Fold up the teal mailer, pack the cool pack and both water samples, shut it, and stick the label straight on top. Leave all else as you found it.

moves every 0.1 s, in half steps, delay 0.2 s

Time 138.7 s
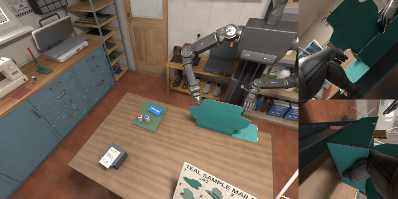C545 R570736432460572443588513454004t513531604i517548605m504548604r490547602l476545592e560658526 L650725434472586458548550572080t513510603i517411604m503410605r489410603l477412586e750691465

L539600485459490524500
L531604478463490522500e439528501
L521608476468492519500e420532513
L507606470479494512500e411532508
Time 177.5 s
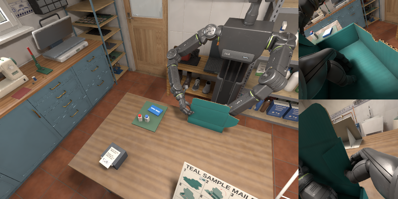C545 R553707420578547458453500412000t512537600i520549604m503549604r489548602l477547592e534664529 L585739427510597524592500462021t513478605i518443605m503446604r490447600l477441591e646639407

R496504462528500486500t503518491i496486494r501497499 Lr498480504
R492508461528500486500
R491512463528500486500 Lr499482503
R493510472522500491500 Lr499483503
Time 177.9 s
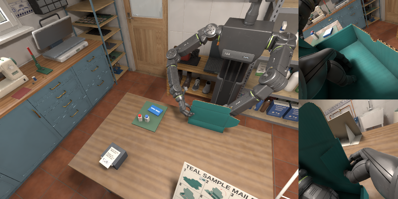C545 R553707416581546464454511412000t512536601i521548604m503548604r489549602l477546592e532660523 L585739426509597524593501462022t513478605i518443605m503443605r489442602l477441591e646639407

hold
Lr499484503
R504504495503500500500 Lm500493502r499485503
hold
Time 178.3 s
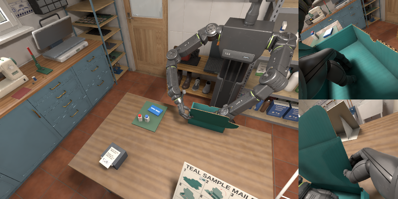C545 R551708412584545469455525414000t513536601i519548604m503548604r490547602l477546592e531657516 L585739426509597524593501462023t513478605i518443605m503442606r489441602l477441591e646639407

Lm500494502
R504504495i498484493r500499500 Lr499486503
R503508490504500498500
R499510484511500496500 Lm499495502r499487503
R498514479515500494500
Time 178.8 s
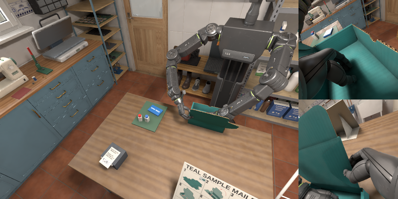C545 R551708412584545469455526415000t513536601i519548604m503548604r490547602l477546592e531657515 L585739426509597524593501462023t513478605i518443605m504442606r490441602l477441591e646639407

R500514480m501494496r500496498 Lm499495502
R505508494497498500500
R513498510481498508500t501515493i497487494m500495497r500498499 Lm499495502r499487504
R518490523469498514500t500505498i499496498m500499499r500501501
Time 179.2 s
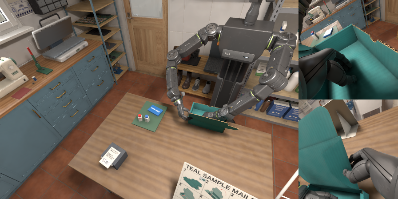C545 R550710410585545472456532416000t514536601i520548605m504547604r490546602l477546592e532657511 L585739426509597524593501462023t513478605i518443605m503442606r489442602l477441591e646639407

R521488528464500518500t500499500i500501500m499501501r500502501l500501500 Lm500496502
R519490524468498516500t500498500m500501500r500503500l500502500 Lr499487503
R514492518476498512500t500498500i501501500m500502500r500503500l500503500
R509494512484496508500t500498500i501502500m500502500r500503500l500503500 Lm500497501
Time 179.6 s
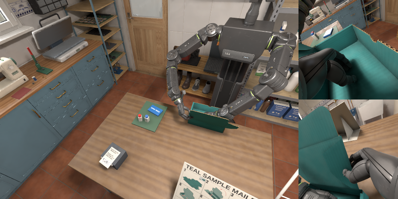C545 R551709412583546467455519413001t514535601i520550605m504548604r490546602l477546592e532659517 L585739426509597524592501462023t513478605i518443605m503442606r489443603l477441591e646639407

R507496508488496506500t500494501i500506500m500507501r500508500l500506500
R505498506489496504500t499485503i499512500m500511501r500513500l499514500 Lm500498501
R505498506492494504500t499490503i497505500m500504501r500506500l500507500
R501498508492496504500t499485502i498506500m500506500r500507500l500509500 Lr498488502
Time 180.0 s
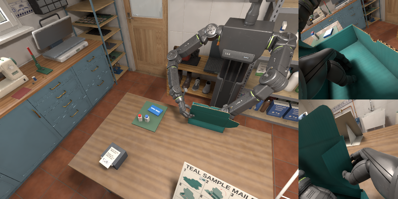C545 R553708415580547463455507411009t514531601i521553605m504551604r490551602l477551592e533663522 L585739426508597524592501462023t513478605i518443605m503442606r490442603l477441591e646639407

R497498510494496505500t499483500i498507500m500510500r500509500l501509500 Lm500499500
R490498513t500482499i499509500m500511500r500510500l500511500
R484498518499498504500t500486499 L507516508501500496500
R474498521499498504500e490488513 L511506508490498500500m500500501
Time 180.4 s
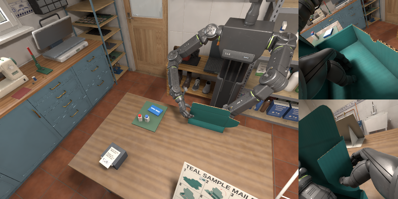C545 R553707416580547463457502410036t512513604i518563605m504561605r490562602l477564592e534664524 L585739426508597524592501462023t513478605i518443605m503442606r490442602l477441591e646639407

R465498526501498506500t500499500m500502500r500502500l500502500e489486514 L516494509478494506500t500503500i500497500m500497501r499485502l500498500
R443498532502498507500t501511501i500497500m500499500 L520472510468490509500t500506500i500494500m500493501r499482501l500494500
R429496544503496510500t501516501i500493500m500496500r500495500l500494500 L522446511463488509500i500494500m500493500r500484500
R451492568502482524500t500505500i500495500m500495500r500495500l500496500 L527408510462484511500m500497499r501500499
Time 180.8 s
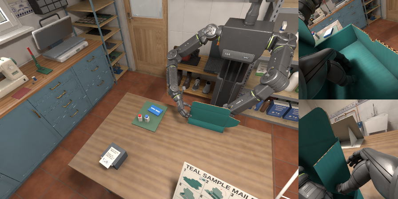C545 R549707419579549464458500409056t512500604i518569605m504569605r490569602l477571592e533663526 L586739427507598519593501463025t513479605i518443605m503440606r489438603l477440591e648638406

R487488593504464538500t500504500m500496500r500495500l500496500 L533384510464482511500i500499500m500501499r501510499
R521486608503450550500m500500501l500498500 L545376507471478508500t500506500i500494500m500497499r501506499l500496500
R540486613503442555500t500513498i500494499m500498499 L558384499480474507500t500507500i500493500m500495500r500500499l500494500
R553488603502440557500t500502500i500500501m500499500l500499500 L582408484496466505500
